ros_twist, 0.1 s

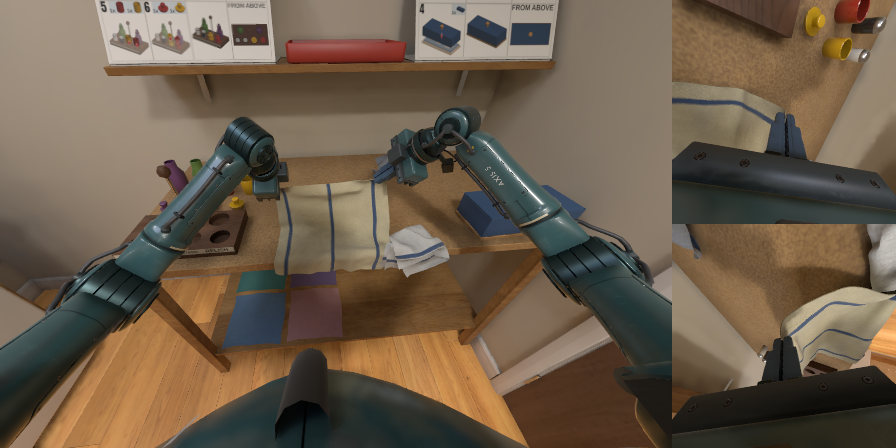R 606 -168 188, 47 47 -75, -85 1 -53, 2. L 612 98 165, 58 1 -81, 81 2 58, 2. Base. Head -6 41. Camera 113 -8 477, 75 -7 -66, -10 -100 0

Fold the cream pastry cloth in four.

right_twist: {linear: {x: 0.093, y: 0.001, z: -0.042}, angular: {x: 0.02, y: 0.19, z: -0.03}}
right_gripper: {position: 0.000}
left_twist: {linear: {x: 0.082, y: 0.009, z: -0.021}, angular: {x: 0.00, y: 0.21, z: 0.04}}
left_gripper: {position: 0.000}
cmd_vel: {linear: {x: 0.000, y: 0.000}, angular: {z: 0.00}}
head: {pan: 0.00, tilt: 0.00}
